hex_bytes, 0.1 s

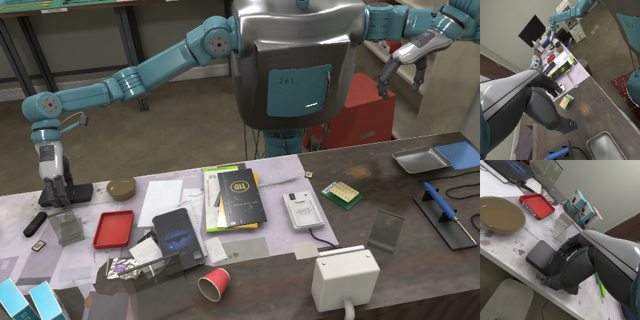R -473 627 656, 1 100 -2, 15 -2 -99, 51, tips 15 13 124, 21 79 126, 4 79 126. L 352 421 751, -2 100 -1, 96 2 27, 69, tips 15 -5 125, 21 -89 125, 4 -89 125. Base. Camera 646, -3 63 77, 100 5 0

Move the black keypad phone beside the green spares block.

7FF8007BB8008008007CD80081A8018008228018007E2801800800800800800800467800800800800800800800800800800800800
